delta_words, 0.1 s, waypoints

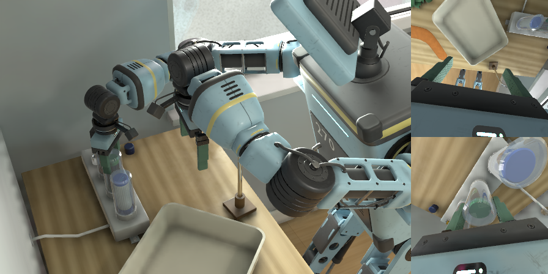R -277 1030 1151, 0 100 0, -27 0 -96, 57. L -36 774 912, 0 100 0, -33 0 95, 110. Base. Camera 1201, -1 63 77, 100 1 0

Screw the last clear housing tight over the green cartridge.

R left 1 down 1 cw 39 close 6 L right 0 tipaway 0 B500500500
